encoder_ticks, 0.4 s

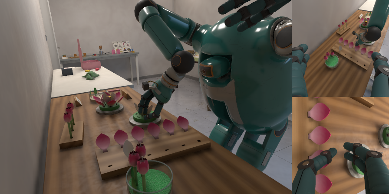R joints 133 19 -110 100 -91 84 11, 455 -12 883, 40 -44 -80, -3 -88 47, 13, tips 0 -16 146, 12 15 147, -12 15 147. L joints 34 69 47 119 -66 93 -106, 392 315 1175, 51 -70 -50, -84 -52 -13, 126, tips 0 75 145, 12 -74 147, -12 -74 147. Torso joints 428. Base. Camera 716 597 1159, -38 -87 -31, -91 42 -6
3562,2260,795,3186,1018,3002,2174,13,0,-16,146,12,15,147,-12,15,147,2440,2836,2580,3404,1298,3106,839,126,0,75,145,12,-74,147,-12,-74,147,428,0,0,2048

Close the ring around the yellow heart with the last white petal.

3500,2337,782,3281,559,2790,2606,14,0,-16,146,12,14,147,-12,15,146,2439,2835,2581,3404,1297,3106,838,126,0,75,145,12,-74,147,-12,-74,147,428,0,0,2048
